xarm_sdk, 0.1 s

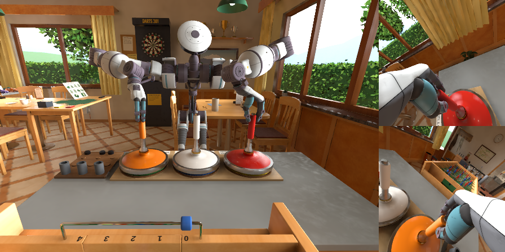R 681 -277 280, 0 0 -100, 97 25 0, 23, tips 21 37 153, 30 83 155, 5 78 154. L 684 283 277, 0 1 -100, 30 -95 -1, 23, tips 21 -37 153, 30 -82 155, 5 -79 154. Base. Camera 1563 -42 505, -96 1 -29, 1 100 1
right.set_servo_cartesian([681.4, -276.9, 279.6, 180.0, 0.0, 104.6])
right.set_gripper_position(166)
right.move_thumb(21.0, 36.9, 152.7)
right.move_index(29.9, 83.1, 154.8)
right.move_middle(5.3, 78.0, 154.2)
left.set_servo_cartesian([684.2, 282.9, 277.3, -179.3, 0.0, 17.5])
left.set_gripper_position(166)
left.move_thumb(21.1, -36.8, 152.7)
left.move_index(29.6, -81.7, 154.8)
left.move_middle(5.4, -79.3, 154.1)
base.move(0.0, 0.0, 0.0)

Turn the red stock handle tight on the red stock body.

right.set_servo_cartesian([681.1, -275.4, 279.5, 180.0, 0.0, 86.3])
right.set_gripper_position(59)
right.move_thumb(22.2, 45.6, 150.7)
right.move_index(29.3, 76.7, 152.7)
right.move_middle(5.6, 75.0, 153.3)
left.set_servo_cartesian([683.7, 282.1, 276.3, -179.5, 0.2, -0.9])
left.set_gripper_position(59)
left.move_thumb(22.9, -50.1, 149.6)
left.move_index(29.3, -71.4, 152.2)
left.move_middle(5.7, -76.5, 153.2)
base.move(0.0, 0.1, 0.0)
